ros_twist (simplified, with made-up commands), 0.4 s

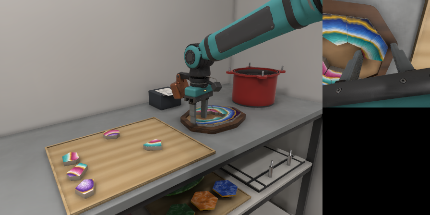R 550 -27 42, 0 0 -100, -12 99 0, 56. Camera 23 556 359, 74 -58 -33, -63 -78 -4

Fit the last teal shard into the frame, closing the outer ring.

twist: {linear: {x: -0.006, y: 0.186, z: 0.038}, angular: {x: 0.00, y: 0.00, z: 0.63}}
gripper: {position: 0.056}
